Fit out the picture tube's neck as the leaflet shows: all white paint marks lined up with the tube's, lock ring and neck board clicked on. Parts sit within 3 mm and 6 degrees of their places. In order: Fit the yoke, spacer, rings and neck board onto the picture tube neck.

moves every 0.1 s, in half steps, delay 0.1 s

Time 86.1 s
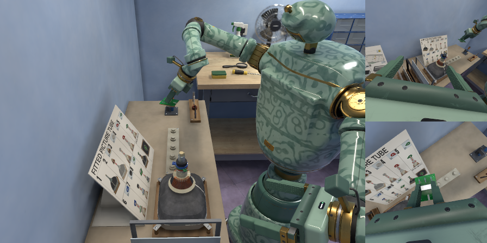C534 R487631480450584519534499594025e512575539 L534604336423531556561508579110e600637351

R537492392498480499500
R537494392498480499500
R540496391498480499500
R540496391500482500500
R537498392499482502500
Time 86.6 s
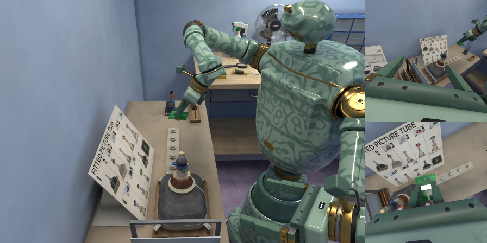C534 R497630452448585510518499598025e512573514 L534604336423531556561508579110e600637351

R537502392497480501500
R539504393498480499500
R538506394498482499500
R533508406497486501500
R527508425499490502500
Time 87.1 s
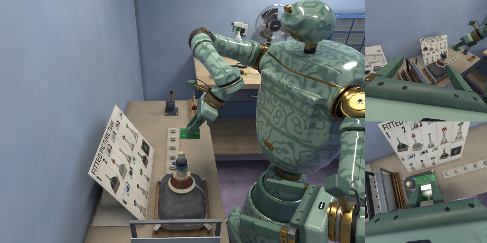C534 R507631424448585502503499600025e518576491 L534604336423531556561508579110e600637351

R519506449499494502500
R511504469
R504500486
hold
hold
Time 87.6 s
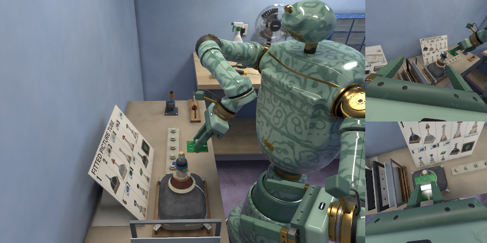C534 R510632414447585500499500600025e522577484 L534604335423531556561508579110e600637351

hold
R502500501
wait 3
R487498502
R471498501
R450500502
R441500502
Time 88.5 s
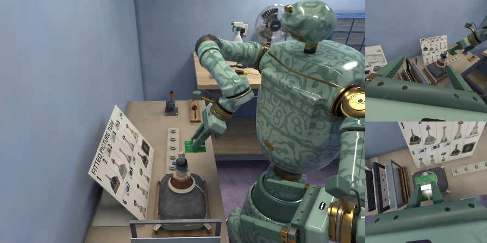C534 R506632414447585500499500600025e521578485 L534604335423531556561508579110e600637351

R454502503
R476504502
R492504502
R497506501
R500508500
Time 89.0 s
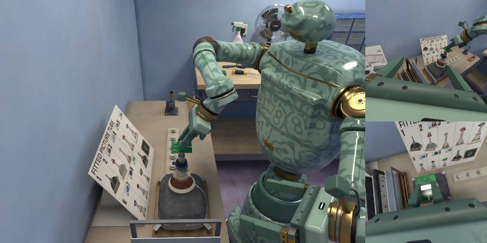C534 R498633414447585500499500600025e519580486 L534604336423531556561508579110e600637351

R502510501
R502510501
R502512501
hold
hold
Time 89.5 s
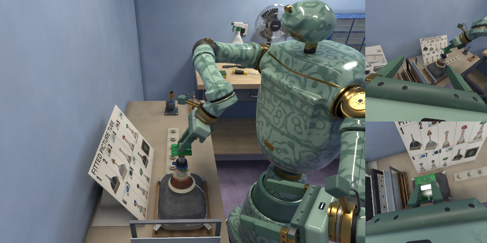C534 R498637414447585500499500600025e519582486 L534604336423531556561508579110e600637351

hold
R502506501
R500516500
R500520500
R502524501
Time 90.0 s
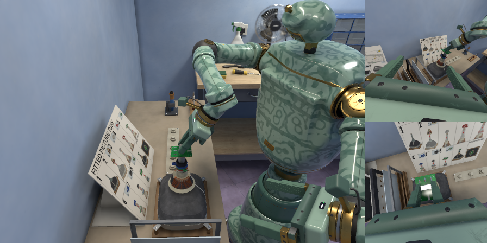C534 R498637414446584499499500600025e519582486 L534604336423531556561508579110e600637351

R502526501
R502524501
R502516501
R502508501
R502500501
R502492501
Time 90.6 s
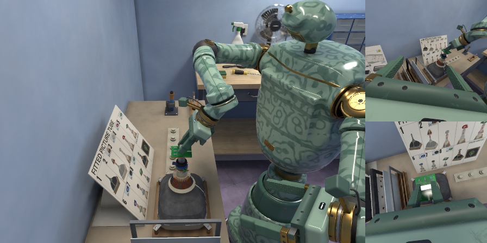C534 R498638414446584499499500600025e519582486 L534604336423531556561508579110e600637351

R502490501
hold
hold
R502490501501500498540
R502490501500500500540
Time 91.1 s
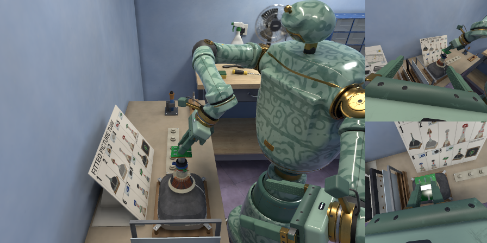C534 R498638414447585500499500600025e519582486 L534604335423531556561508579110e600637351

R502490501500500500540
R502500504501500498515
hold
hold
R504494500
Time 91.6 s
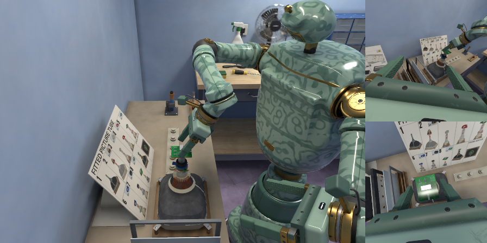C534 R498636414447585500499500600070e519582486 L534604335423531556561508579110e600637351

R512482500
R522460499
R532438501
R543422502
R548414501
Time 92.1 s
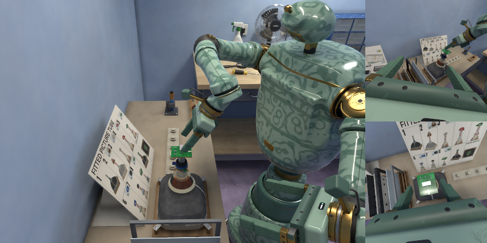C534 R503627414447585500499500600070e522573486 L534604335423531556561508579110e600637351

R547414500
R542416500
R537428501
R528450500e517478499
R516472500e508492498
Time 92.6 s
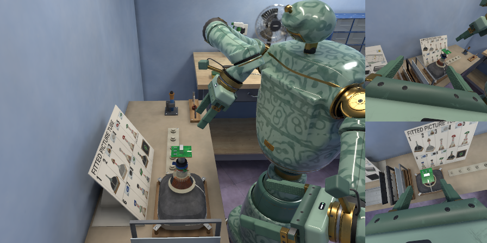C534 R514606414447585500499500600070e529562485 L534604336423531556561508579110e600637351

Re503498499
hold
R501498503
hold
hold
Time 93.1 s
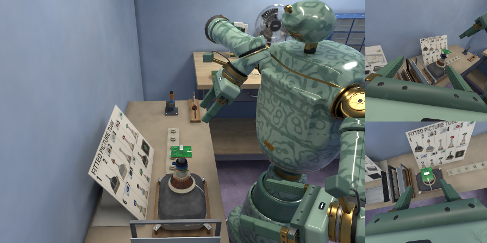C534 R515604414447585500499500600070e530561485 L534604336423531556561508579110e600637351

R500500500
hold
hold
hold
hold
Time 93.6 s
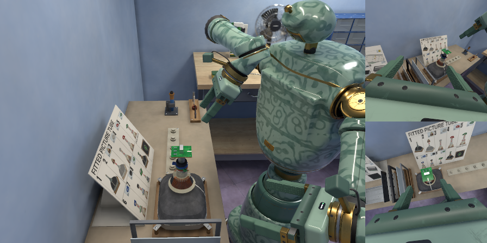C534 R515604414447585500499500600070e530561485 L534604336423531556561508579110e600637351

hold
hold
hold
hold
hold
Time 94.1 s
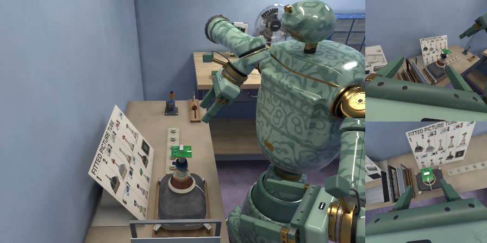C534 R515604414447585500499500600070e530561485 L534604336423531556561508579110e600637351

done
